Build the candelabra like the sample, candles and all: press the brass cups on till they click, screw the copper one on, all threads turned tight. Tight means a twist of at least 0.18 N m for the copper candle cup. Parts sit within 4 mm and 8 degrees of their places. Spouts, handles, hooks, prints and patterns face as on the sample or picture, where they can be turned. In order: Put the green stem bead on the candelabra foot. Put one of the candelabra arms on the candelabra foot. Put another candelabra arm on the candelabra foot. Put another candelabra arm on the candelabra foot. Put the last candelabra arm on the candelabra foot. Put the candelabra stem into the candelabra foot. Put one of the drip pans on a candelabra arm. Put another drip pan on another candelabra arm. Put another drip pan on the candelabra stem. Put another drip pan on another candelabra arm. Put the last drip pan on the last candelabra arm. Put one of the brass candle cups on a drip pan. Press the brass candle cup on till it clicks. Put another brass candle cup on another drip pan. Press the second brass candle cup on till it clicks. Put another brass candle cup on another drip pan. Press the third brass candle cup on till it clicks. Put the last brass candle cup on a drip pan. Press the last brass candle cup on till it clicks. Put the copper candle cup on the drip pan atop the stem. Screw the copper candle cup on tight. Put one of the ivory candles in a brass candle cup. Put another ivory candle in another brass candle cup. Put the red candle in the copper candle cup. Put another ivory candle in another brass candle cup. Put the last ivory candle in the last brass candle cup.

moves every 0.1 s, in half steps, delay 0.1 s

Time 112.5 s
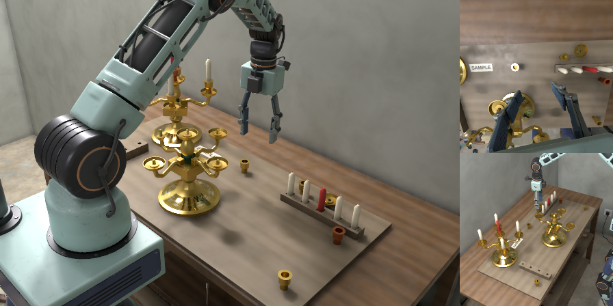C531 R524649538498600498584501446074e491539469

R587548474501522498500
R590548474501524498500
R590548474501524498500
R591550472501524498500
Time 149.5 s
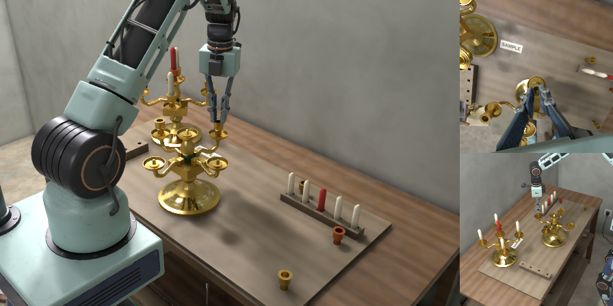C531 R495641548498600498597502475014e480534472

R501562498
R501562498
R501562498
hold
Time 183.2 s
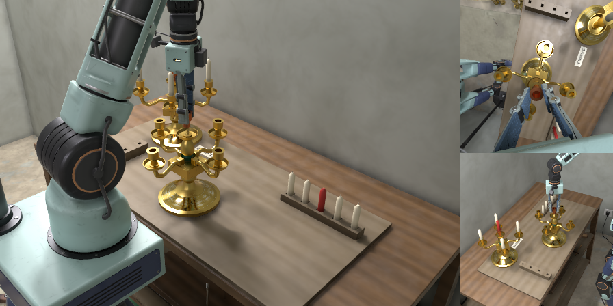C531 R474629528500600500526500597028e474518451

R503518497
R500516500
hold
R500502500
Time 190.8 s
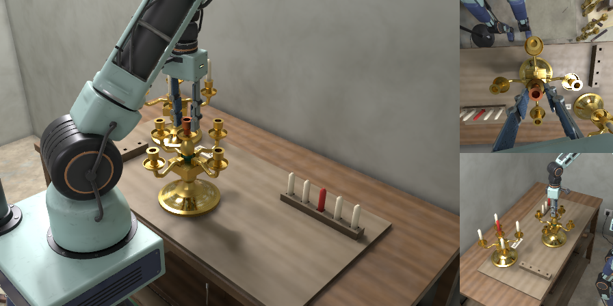C531 R475634527500600500416500554036e488525451

hold
hold
hold
R499500502500508500500
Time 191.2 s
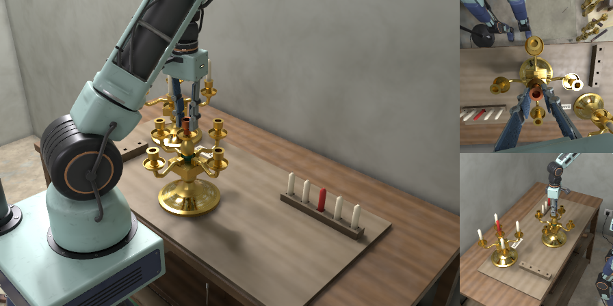C531 R475634527500600500415500553028e488525451

R499500502500544500500
R499500502499582502500
R499500502499600502500
R500500500500604500500
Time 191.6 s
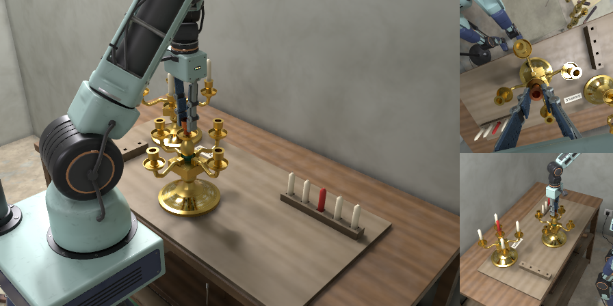C531 R475634527499600500444500583028e485523451

R500500500498604499500
R500500500498606499500
R500500500498604499500e474490506
R500502500498604499500
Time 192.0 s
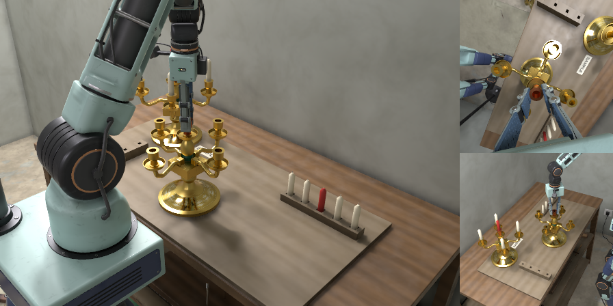C531 R475634527500600500519500598028e477519453

R500502500500604500500
R500502500499604502500
R500502500497604500500
R500502500497604500500
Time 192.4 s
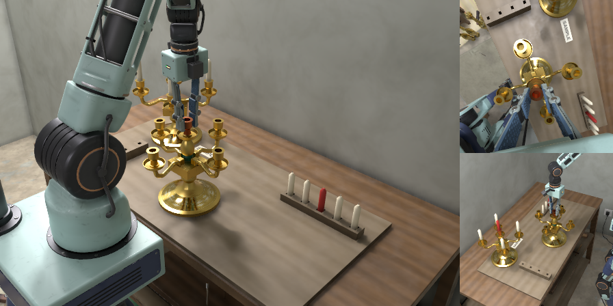C531 R475634527500600500582500557028e471517454

R500502500500606500500
R500502500500604500500
R500502500500606500500
R500502500500604500500
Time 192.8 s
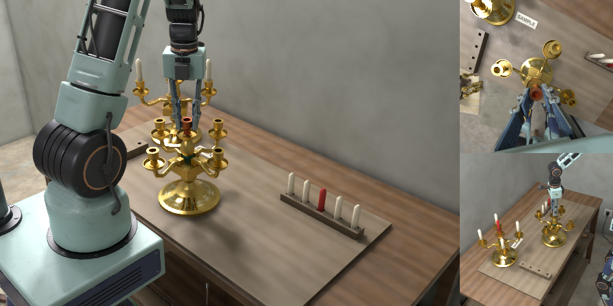C531 R475635527500600500598500483028e466516455

R500502500500604500500
R500502500500604500500
R500502500500606500500
R500502500500606500500
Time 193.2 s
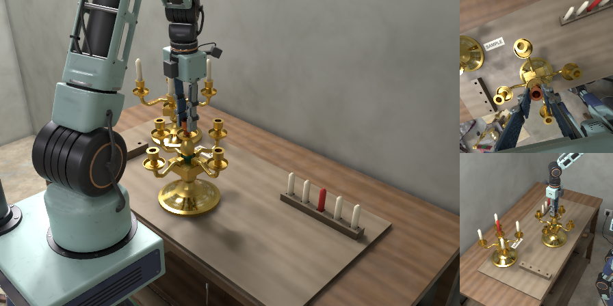C531 R475635527500600500557500418028e461515457

R501502498500604500500
R501502498500606500500
R501502498500604500500
R501502498500604500500e489500504
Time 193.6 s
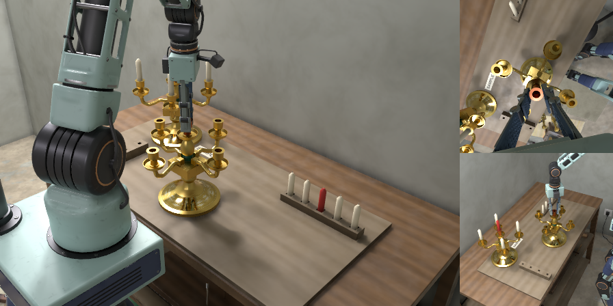C531 R475635528500600500483500401028e456515458

R501502498500604500500
R501502498500604500500
R501502498500604500500
R501502498498604499500
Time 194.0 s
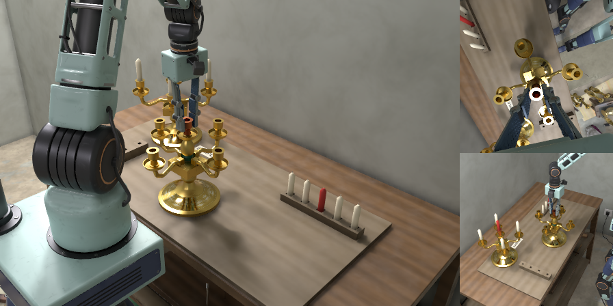C531 R475635528499600500419500442028e453515459

R501502498498604499500
R501502498500598500500
R501502498500562500500
hold
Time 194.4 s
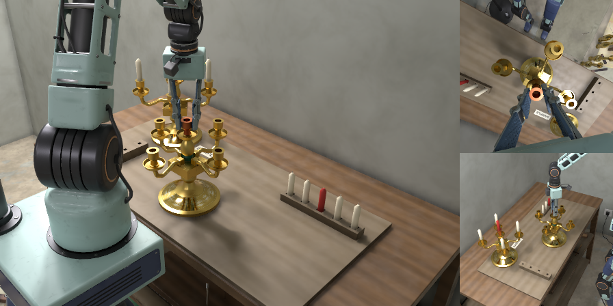C531 R475635528499600500401499510028e449515460

hold
hold
R501502498500500500512
hold
hold
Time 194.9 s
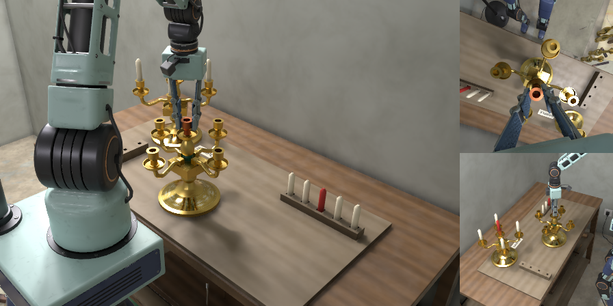C531 R475635527499600500401499515029e448515460

hold
R499498502500476500500
R500498500500434500500
R500500500500406500500
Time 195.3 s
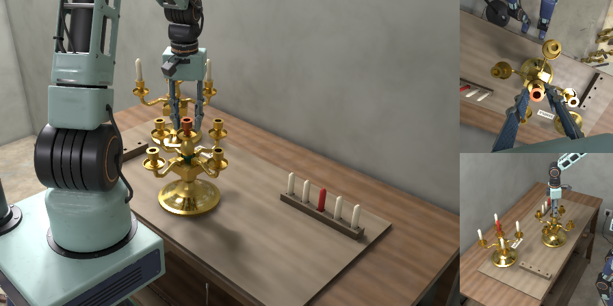C531 R475635527499600500400499508040e449515460

R500500500500398500500
R500500500500396500500
R502500501500396500500
R500500500500396500500
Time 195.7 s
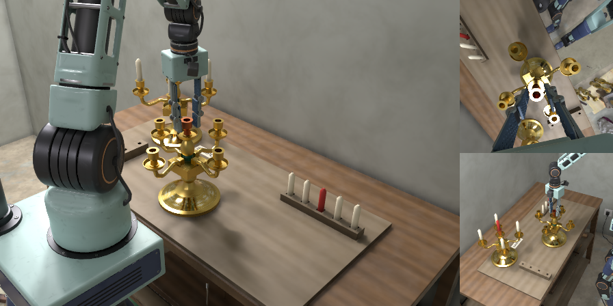C531 R475635527500600500421500439040e452515459

R500500500500398500500
R500500500500396500500
R500500500499396502500
R500500500499396502500
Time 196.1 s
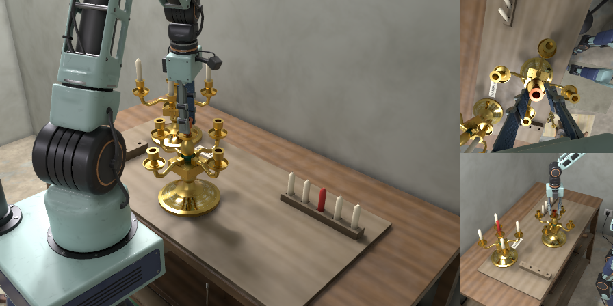C531 R475635527500600500487500401040e456515458

R500500500500396500500
R500500500500396500500
R500500500500398500500e526504494
R500500500500396500500
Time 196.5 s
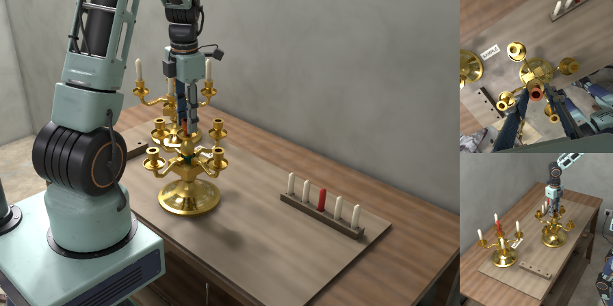C531 R475635527500600500560500420040e460515457

R500500500500396500500
R499500502499396502500
R500502500499396502500
R500502500502396501500
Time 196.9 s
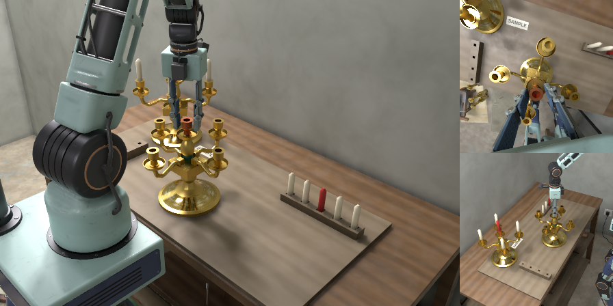C531 R475635527500600499599500485040e466516456

R500500500502396501500
R500498500500396500500
R500500500500394500500
R500500500500396500500
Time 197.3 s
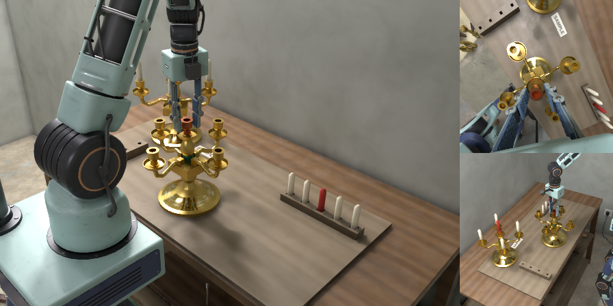C531 R475635527500600500581501559040e471517454

R500500500500398500500
R499500502500396500500
R500500500502398501500e538514493
R500500500502396501500
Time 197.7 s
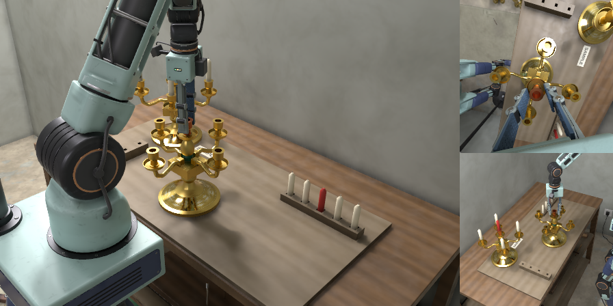C531 R475635527500600499517501599040e477519453

R500500500500396500500
R499500502500396500500
R500500500500396500500
R501500498500422500500
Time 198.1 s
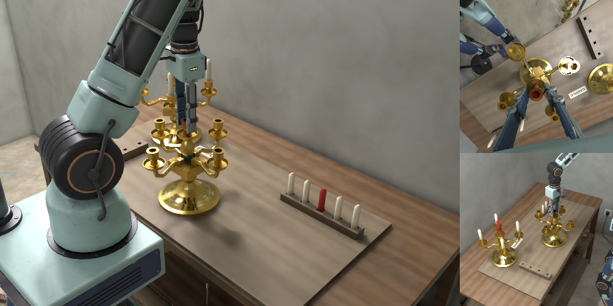C531 R475635528500600499442500582040e485523452

R500502500500462500500
hold
hold
R500500500502500501479
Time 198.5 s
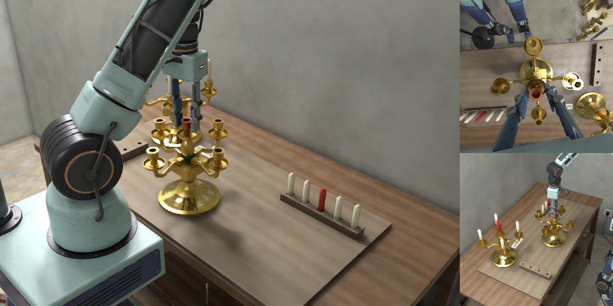C531 R475635527500600499417500556040e488525451

hold
hold
hold
hold
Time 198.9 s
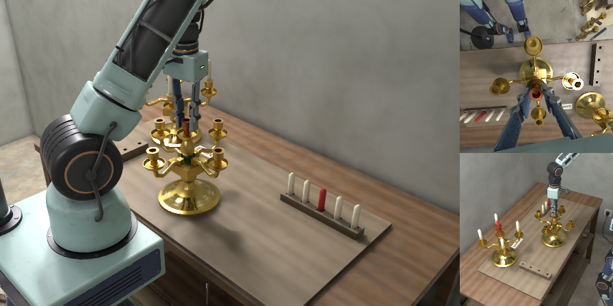C531 R475635527499600500417500556029e489525451

hold
R499500502500508500500
R499500502500544500500
R499500502500582500500
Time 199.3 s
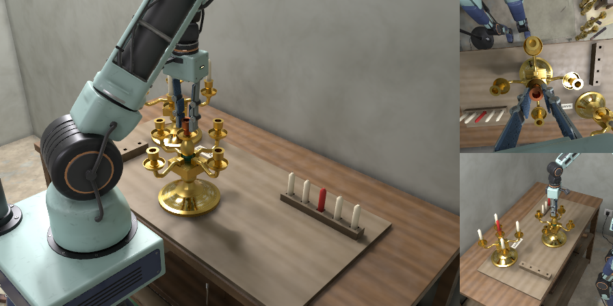C531 R475635527499600500418500557028e488525451

R500500500498600499500
R500500500498604499500
R500500500498606499500
R500500500498604499500
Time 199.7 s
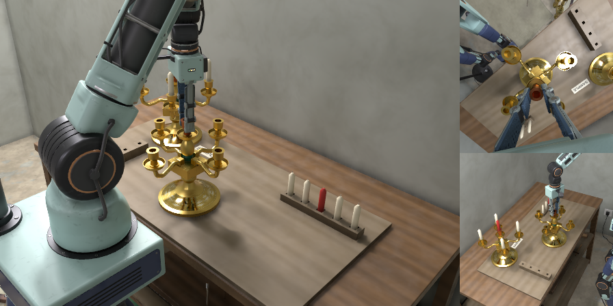C531 R475635527499600500473500596028e481521452

R500500500498606499500
R500500500497604500500
R500500500499606502500
R500500500499604502500
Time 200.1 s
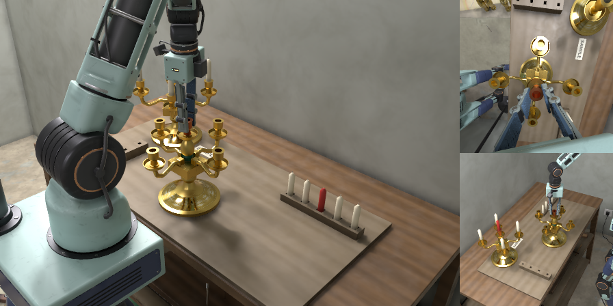C531 R475635527500600500549500587028e473518454

R500500500497604500500e481496507
R500500500497604500500
R500500500500604500500
R500500500500604500500
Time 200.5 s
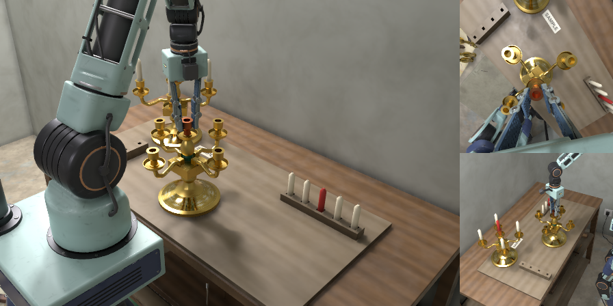C531 R475635527500600500596500528028e468517455

R500500500500604500500
R500500500500604500500
R500500500500604500500
R500500500500606500500
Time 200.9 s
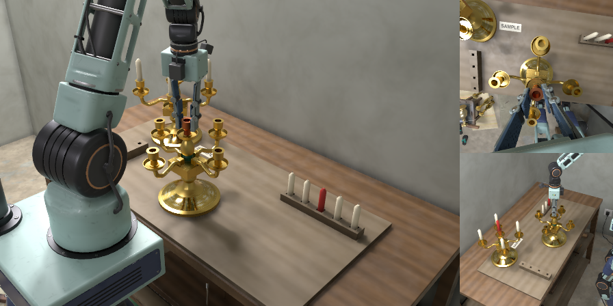C531 R475635527500600500588500453028e463516456

R500500500500604500500
R501500498500604500500
R501500498500604500500
R501500498500606500500
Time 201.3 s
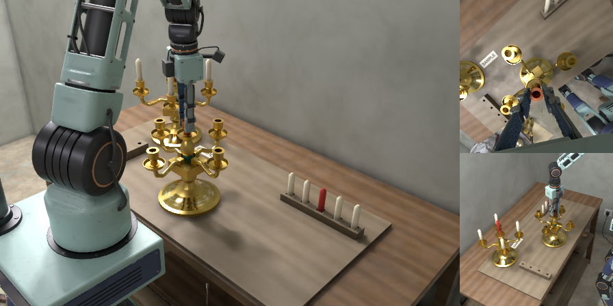C531 R475635527500600500529500404028e458515457

R501500498500604500500
R501500498500604500500
R501500498500604500500
R501500498500604500500e489500504
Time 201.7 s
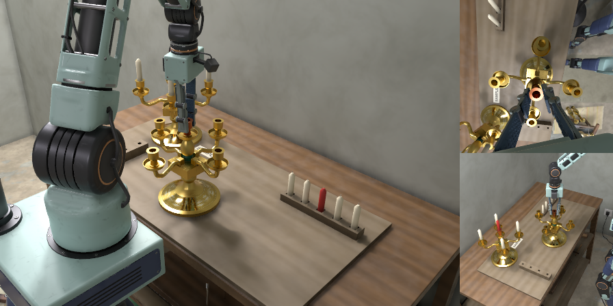C531 R475635528499600500453500412028e454515459

R501500498500604500500
R501500498500606500500
R501500498498604499500
R501500498498598499500
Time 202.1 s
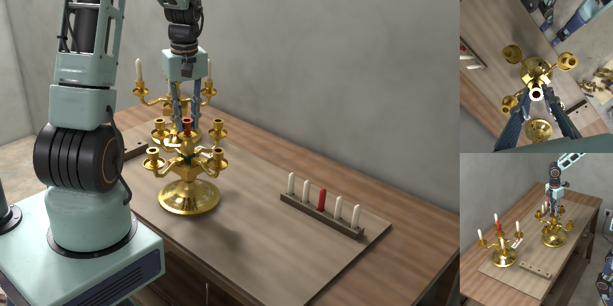C531 R475635528499600500404499471028e451515460

R501500498500562500500
R501500498500522500500
hold
hold
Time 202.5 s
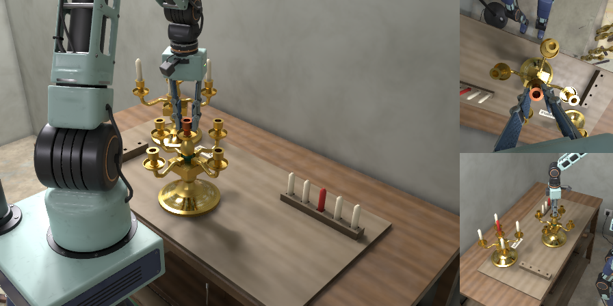C531 R475635528499600500402499517028e448515461

R501500498500498500512
hold
hold
hold
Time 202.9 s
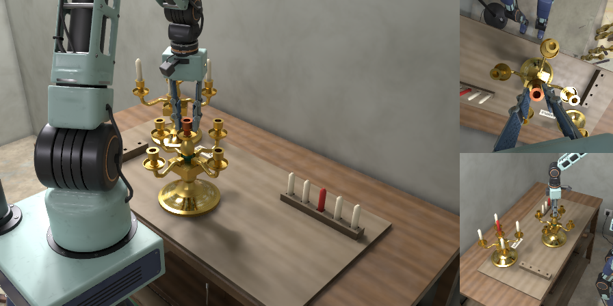C531 R475635527499600500402499517036e448515461

R499500502500492500500
R500500500500454500500
R500500500500412500500
R500500500500392500500
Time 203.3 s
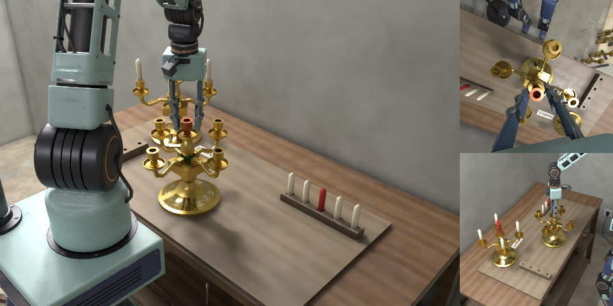C531 R475635527500600500400500503040e449515460

R500500500500392500500
R500500500500390500500
R500500500500390500500
R500500500500390500500
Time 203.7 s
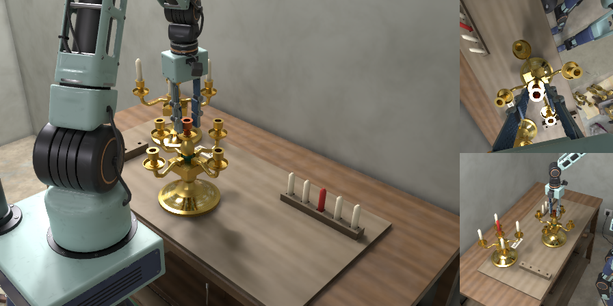C531 R475635527500600500428500430040e453515459

R500500500499390502500
R499500502499390502500
R500500500500392500500
R500500500500390500500
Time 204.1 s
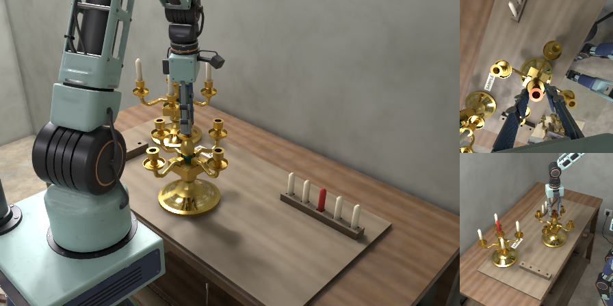C531 R475635527500600499502499400040e457515458

R500500500502390501500
R500500500499390502500
R500500500500390500500
R499500502500392500500e529506493
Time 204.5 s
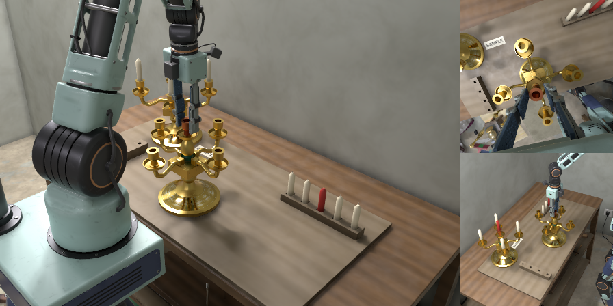C531 R475635527500600500575500434040e461516457

R500500500500392500500
R500500500500390500500
R500500500500388500500
R500500500500390500500
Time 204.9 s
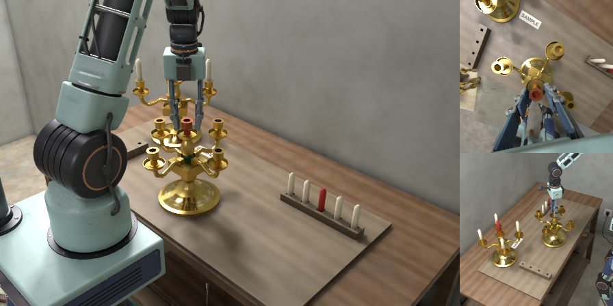C531 R475635527500600500600500509040e467517455

R500500500500392500500
R500500500500392500500
R500500500500390500500
R500500500499390502500
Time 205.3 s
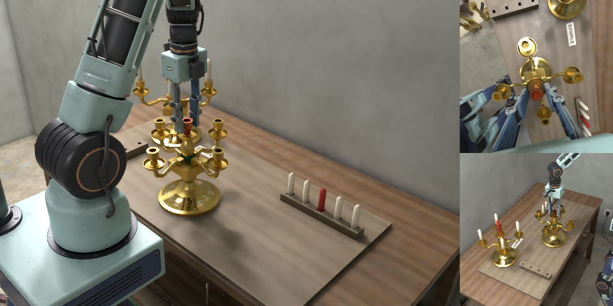C531 R475635527500600500561500579040e473518454

R500502500499392502500
R499500502500392500500
R500500500502398501500
R500500500502434501500
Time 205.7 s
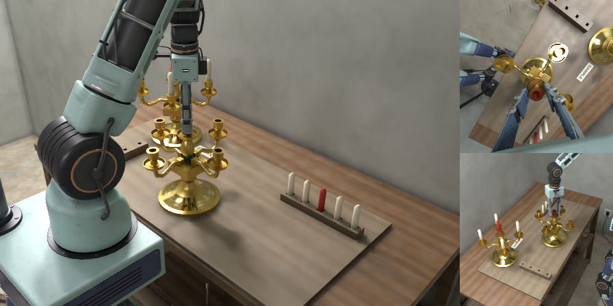C531 R475635527500600499484501599040e480521453

hold
R497500500
hold
R500500500500500500479
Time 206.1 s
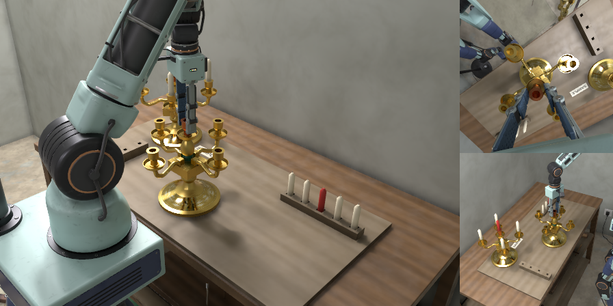C531 R475635527499600500456500590040e483522452

hold
hold
hold
hold
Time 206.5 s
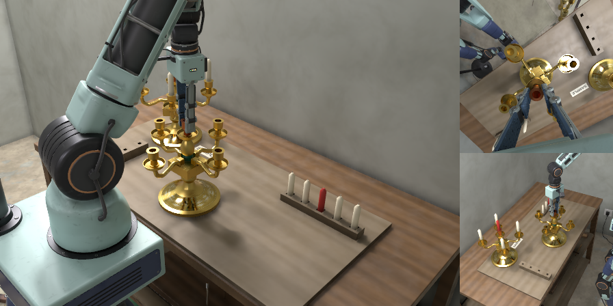C531 R475635527499600500456500590029e483522452

hold
R500500500500524500500
R500500500500564500500
R500500500500592500500
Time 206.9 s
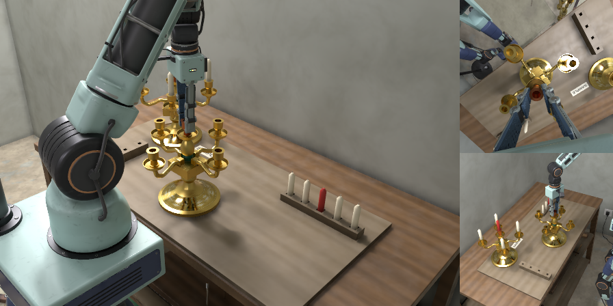C531 R475635527499600500462500592028e482522452

R500500500498602499500e472488505
R500500500498604499500
R500500500498604499500
R500500500500602500500
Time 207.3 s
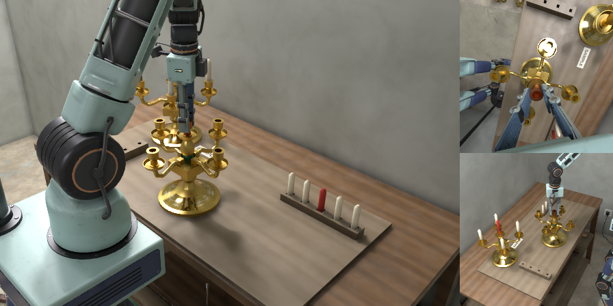C531 R475635527500600500532500595028e476519453

R500500500499602502500
R500500500499604502500
R500500500497602500500
R500500500497602500500
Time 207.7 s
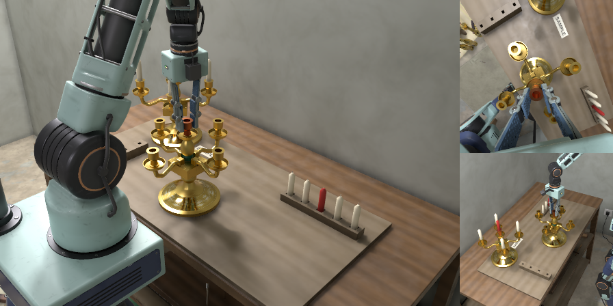C531 R475635527500600500589500545028e469517455

R500500500500602500500
R500500500500602500500
R500500500500602500500
R501500498500604500500
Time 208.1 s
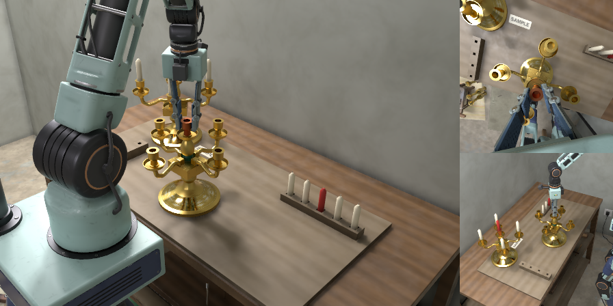C531 R475635528500600500596500471028e464516456

R501500498500602500500
R500500500500602500500
R500500500500604500500
R500500500500604500500
